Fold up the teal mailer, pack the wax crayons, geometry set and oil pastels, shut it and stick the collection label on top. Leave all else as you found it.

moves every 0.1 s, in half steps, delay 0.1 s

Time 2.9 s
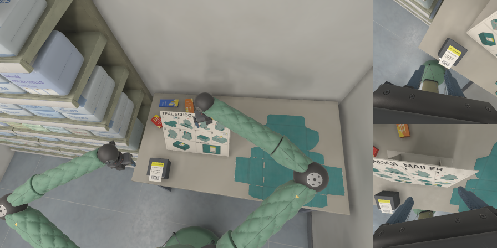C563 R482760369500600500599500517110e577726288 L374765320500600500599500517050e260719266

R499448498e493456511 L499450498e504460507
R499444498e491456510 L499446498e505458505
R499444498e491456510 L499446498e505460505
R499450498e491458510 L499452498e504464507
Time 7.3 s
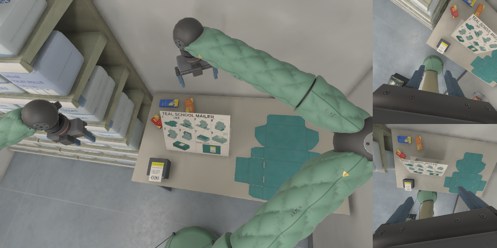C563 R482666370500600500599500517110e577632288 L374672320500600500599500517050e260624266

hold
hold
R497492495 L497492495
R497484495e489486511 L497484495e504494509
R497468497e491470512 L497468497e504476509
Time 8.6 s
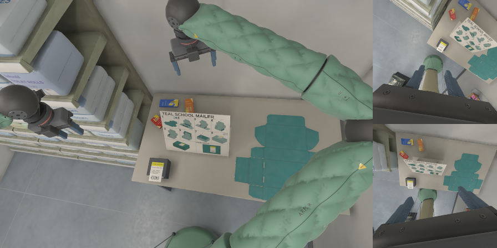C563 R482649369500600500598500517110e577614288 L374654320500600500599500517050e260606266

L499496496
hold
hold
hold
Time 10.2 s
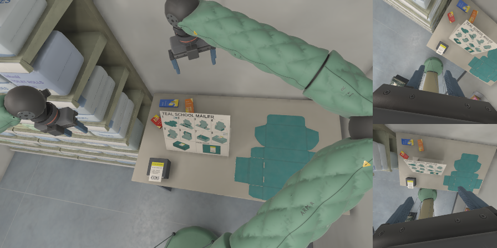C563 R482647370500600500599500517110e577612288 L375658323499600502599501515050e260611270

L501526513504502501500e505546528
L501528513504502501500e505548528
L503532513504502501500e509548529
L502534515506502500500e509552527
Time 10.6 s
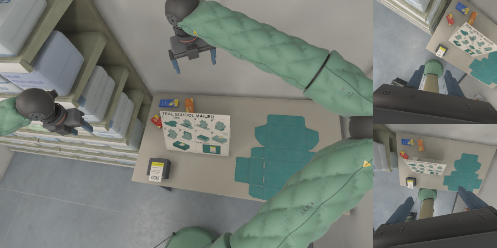C563 R482647370500600500599500517110e577612288 L376665327498600505599501514050e261619274

L502536515506502500500e509556527
L502538515506502502500e507558527
L503540518506502502500e509562527
L505542518506502500500e510564525
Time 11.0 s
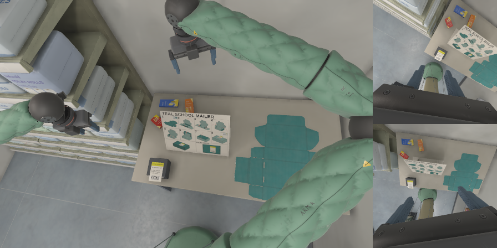C563 R482647370500600500599500517110e577612288 L377673331497600509599502512050e261629278

L506544516506502500500e508566523
L504546516508502500500e507572521
L504548516508502500500e507576519
L504546516509500498500e512578518
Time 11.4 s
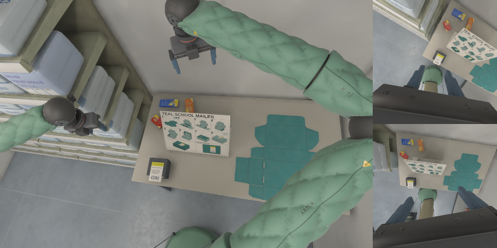C563 R482647370500600500599500517110e577612288 L378683336497599514599501511050e262641282

L504548516507500498500e510580515
L505548514506500500500e511582513
L505550512508498500500e515582512
L505552512509498498500e516582509
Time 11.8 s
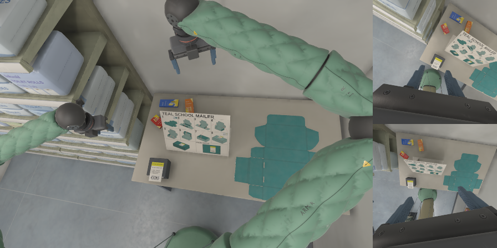C563 R482647370500600500599500517110e577612288 L379694340498598519599500511050e264657284

L505550512509498498500e515584504
L502554509509496498500e516586500
L502552509509496498500e514586495
L500554508509496498500e518586495
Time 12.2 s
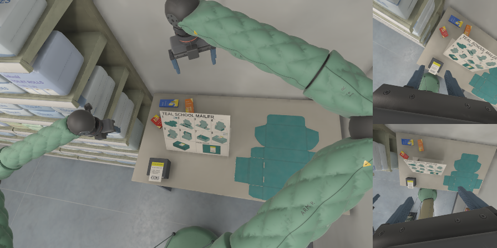C563 R482647370500600500599500517110e577612288 L381706343498597524599498514050e266674285

L500554506509494498500e517590490
L501552504507494498500e516590486
L499552504507494498500e519588482
L496554501508492500500e518584480
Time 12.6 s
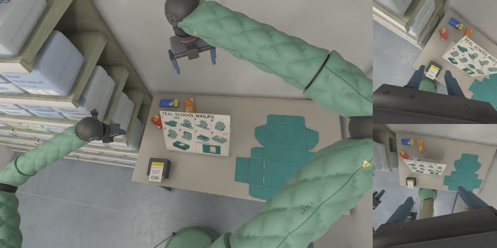C563 R482647370500600500599500517110e577612288 L381716344499596529599496517050e268692282

L494554498508492500500e519584476
L494550498507492498500e518580474
L493552496507490498500e519580470
L491552495506490500500e521578468
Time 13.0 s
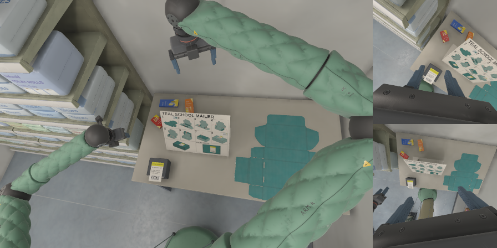C563 R482647370500600500599500517110e577612288 L380729345498594533597494523050e271709276

L489550493506490502500e522576467
L488550491506488502500e520572464
L487552488506488502500e521570460
L485550488506488502500e520568458
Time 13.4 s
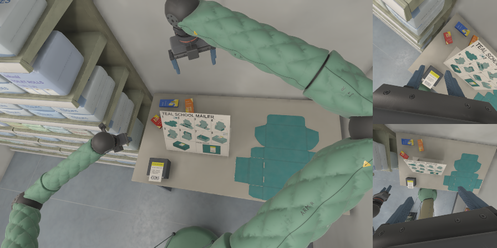C563 R482647370500600500598500517110e577612288 L378740344495593537595493530050e274725268

L483548485506488502500e520564458
L481546485504488501500e520560458
L482544483504488501500e520558456
L482544481504488501500e520554456
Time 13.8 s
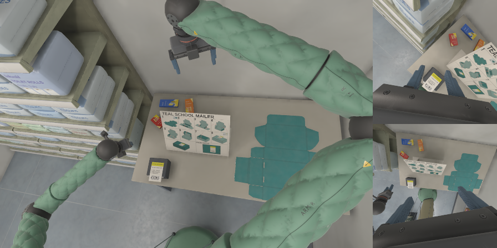C563 R482647370500600500599500517110e577612288 L375751341491592539592493538050e278739258

L481542480503488503500e520550458
L479542480503488503500e522548456
L479540478503488503500e520544456
L480536476503488505500e519540460
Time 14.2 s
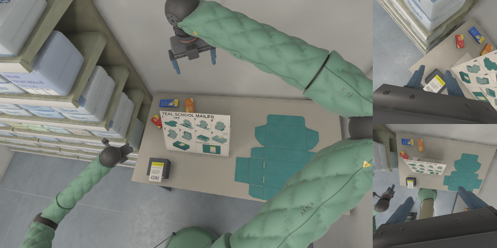C563 R482647370500600500598500517110e577612288 L371760338486591540588494546050e281750248

L480534476501488504500e519536462
L480534476501490504500e519534462
L480534476501490502500e519532462
L481530478501490502500e518530465
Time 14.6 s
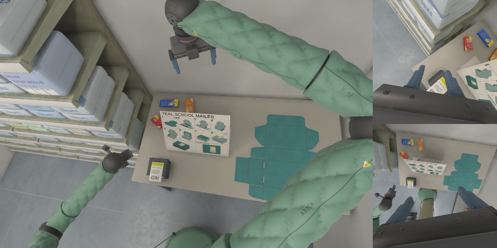C563 R482647370500600500598500517110e577612288 L367768333480590539585496553050e284758238

L483526479501490504500e517526469
L483524479501492504500e517522469
L483522479501492504500e514520471
L483520479501492502500e513518475
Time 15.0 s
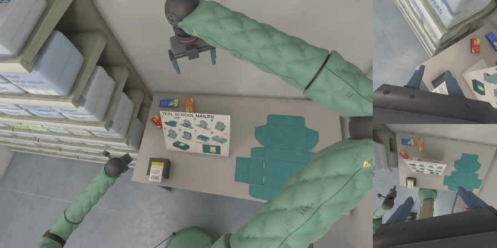C563 R482647370500600500598500517110e577612288 L363774329475589538581497558050e287763229

L487518480499494502500e512516478
L486514482499494502500e511514482
L488512484e512512487
L490512485501496502500e509510488
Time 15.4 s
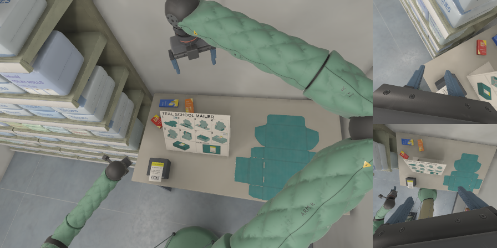C563 R482647370500600500599500517110e577612288 L361778325472589537578499562050e288767223

L491508489501496502500e510508492
L494504492e509506496
L496504493499498502500
hold
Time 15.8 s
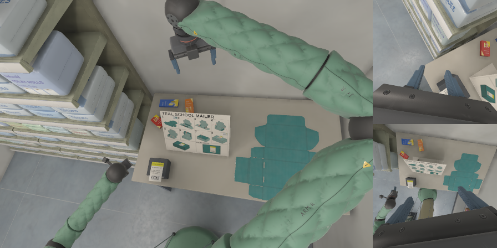C563 R482647370500600500598500517110e577612288 L360780324470588536577499564050e289768219

L497498495
L497498497
hold
hold
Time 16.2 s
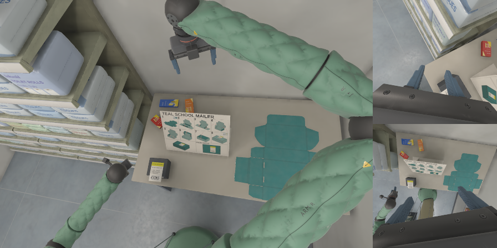C563 R482647370500600500599500517110e577612288 L359781323470588536577500564050e289769219

hold
hold
hold
L497498497
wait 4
R495498496500502500500
R486500496501504502500
